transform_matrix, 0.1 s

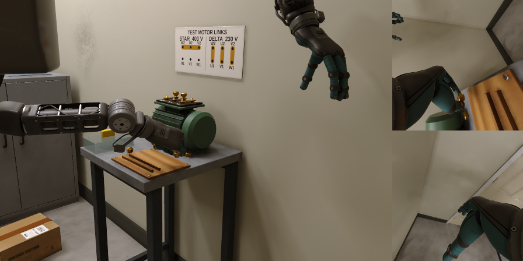R 629 -67 277, 3 3 -100, -7 -100 -3, 96, tips 15 -12 123, 21 106 124, 4 106 125, -13 107 122. L 428 280 44, 55 54 -64, -70 71 0, 8, tips 15 -30 124, 16 -60 125, 6 -44 68, -10 -40 59. Base. Camera 31 -580 370, 46 85 -26, 88 -47 2
right matrix: 0.997 -0.069 0.034 0.629 -0.070 -0.997 0.028 -0.067 0.032 -0.030 -0.999 0.277; gripper: 0.096; thumb: 0.015 -0.012 0.123; index: 0.021 0.106 0.124; middle: 0.004 0.106 0.125; ring: -0.013 0.107 0.122
left matrix: -0.458 -0.701 0.547 0.428 -0.447 0.713 0.540 0.280 -0.769 0.003 -0.640 0.044; gripper: 0.008; thumb: 0.015 -0.030 0.124; index: 0.016 -0.060 0.125; middle: 0.006 -0.044 0.068; ring: -0.010 -0.040 0.059
base: 0.000 0.000 0.000

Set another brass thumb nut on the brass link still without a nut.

left matrix: -0.457 -0.701 0.547 0.427 -0.447 0.713 0.540 0.278 -0.769 0.003 -0.639 0.053; gripper: 0.000; thumb: 0.017 -0.045 0.120; index: 0.018 -0.045 0.119; middle: 0.006 -0.044 0.066; ring: -0.010 -0.041 0.057
